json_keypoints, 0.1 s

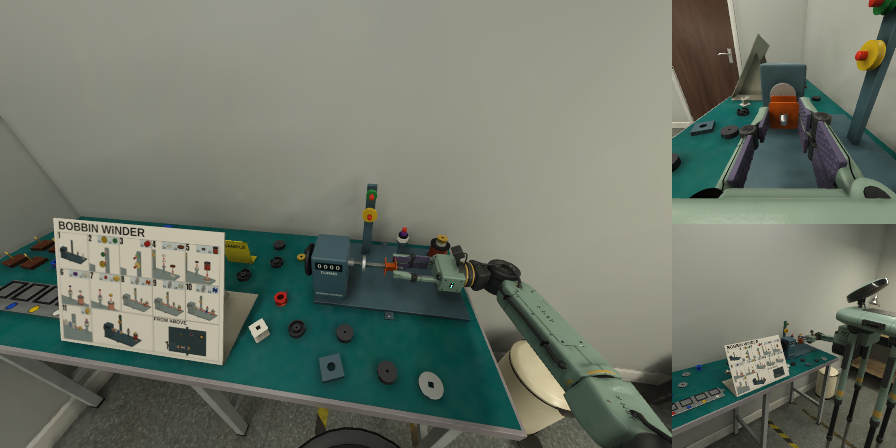R 676 -96 115, 1 100 -1, 100 -1 0, 35. Base. Camera 243 12 555, 80 11 -58, 14 -99 0
{"arm": {"points": [674.7, -216.0, 116.6, 648.1, -95.9, 115.2, 703.1, -96.2, 115.4]}, "base": [0.0, 0.0, 0.000]}

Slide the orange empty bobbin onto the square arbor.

{"arm": {"points": [674.3, -192.9, 116.8, 650.2, -72.7, 115.2, 700.5, -73.1, 115.4]}, "base": [0.0, 0.1, 0.000]}
